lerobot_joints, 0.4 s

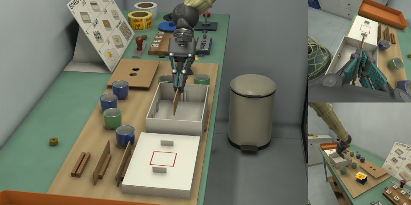R joints 145 16 31 113 28 -42 72, 610 88 934, -20 71 -68, 96 27 0, 3. Torso joints 443. Base. Camera 75 1362 1614, 39 -79 -47, -90 -42 -3
{"j1.pos": 145.0, "j2.pos": 15.6, "j3.pos": 31.1, "j4.pos": 113.3, "j5.pos": 28.0, "j6.pos": -41.5, "j7.pos": 72.1, "grip.pos": 2, "t1.pos": 442.5, "forward.pos": 0.0, "left.pos": 0.0, "turn_left.pos": 0.0}

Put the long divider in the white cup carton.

{"j1.pos": 141.0, "j2.pos": 15.7, "j3.pos": 31.2, "j4.pos": 114.2, "j5.pos": 28.0, "j6.pos": -37.9, "j7.pos": 69.1, "grip.pos": 0, "t1.pos": 442.5, "forward.pos": -0.2, "left.pos": 0.0, "turn_left.pos": 0.0}
